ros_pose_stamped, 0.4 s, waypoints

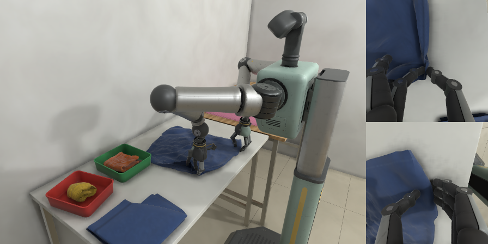R 290 -161 21, 10 0 -99, -99 0 -10, 28, tips 0 -24 145, 23 21 147, 0 22 146, -23 21 147. L 351 205 33, 5 -3 -100, -84 54 -5, 0, tips 0 7 146, 23 -78 145, 0 -10 148, -23 -78 145. Base. Camera -181 1097 764, 52 -75 -41, -82 -57 0
right_pose: {position: {x: 0.2901, y: -0.1606, z: 0.0212}, orientation: {x: -0.707, y: 0.705, z: -0.035, w: 0.037}}
right_gripper: {position: 0.0277}
right_thumb: {thumb_x: 0.0000, thumb_y: -0.0236, thumb_z: 0.1447}
right_index: {index_x: 0.0230, index_y: 0.0212, index_z: 0.1466}
right_middle: {middle_x: 0.0000, middle_y: 0.0218, middle_z: 0.1464}
right_ring: {ring_x: -0.0230, ring_y: 0.0212, ring_z: 0.1468}
left_pose: {position: {x: 0.3511, y: 0.2054, z: 0.0326}, orientation: {x: -0.481, y: 0.876, z: -0.023, w: 0.013}}
left_gripper: {position: 0.0000}
left_thumb: {thumb_x: 0.0000, thumb_y: 0.0073, thumb_z: 0.1458}
left_index: {index_x: 0.0230, index_y: -0.0777, index_z: 0.1447}
left_middle: {middle_x: 0.0000, middle_y: -0.0095, middle_z: 0.1478}
left_ring: {ring_x: -0.0230, ring_y: -0.0779, ring_z: 0.1453}
base: {forward: 0.0000, left: 0.0000, turn_left: 0.000}

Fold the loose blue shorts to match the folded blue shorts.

right_pose: {position: {x: 0.2900, y: -0.1606, z: 0.0177}, orientation: {x: -0.707, y: 0.706, z: -0.034, w: 0.036}}
right_gripper: {position: 0.0179}
right_thumb: {thumb_x: 0.0000, thumb_y: -0.0121, thumb_z: 0.1442}
right_index: {index_x: 0.0230, index_y: 0.0181, index_z: 0.1472}
right_middle: {middle_x: 0.0000, middle_y: 0.0179, middle_z: 0.1467}
right_ring: {ring_x: -0.0230, ring_y: 0.0180, ring_z: 0.1469}
left_pose: {position: {x: 0.3510, y: 0.2055, z: 0.0322}, orientation: {x: -0.481, y: 0.876, z: -0.023, w: 0.013}}
left_thumb: {thumb_x: 0.0000, thumb_y: -0.0196, thumb_z: 0.1294}
left_middle: {middle_x: 0.0000, middle_y: 0.0301, middle_z: 0.1211}
